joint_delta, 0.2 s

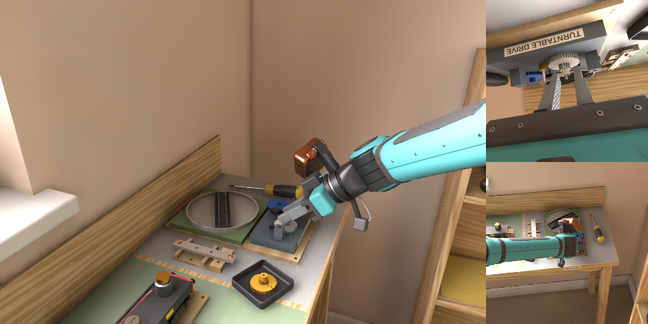R joints 58 -1 124 63 44 -98, 505 -448 62, 75 -3 -66, 4 100 0, 22. Camera 338 214 494, 34 -84 -42, -93 -37 -1

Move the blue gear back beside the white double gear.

R500496493490505514500
